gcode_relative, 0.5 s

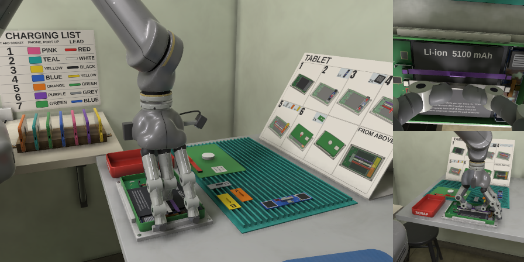R 402 -284 829, 0 0 -100, -17 -99 0, 12, tips 0 -20 159, 30 106 171, 0 15 161, -30 106 170. Camera 146 -830 1152, 51 81 -31, 85 -53 0

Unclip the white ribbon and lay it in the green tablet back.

G91 G1 X-0.4 Y-0.1 Z10.4 A0.0 B0.0 C0.0 S0.0
M100 (index) 0.0 -6.4 2.4
M100 (ring) 0.0 -5.2 2.8
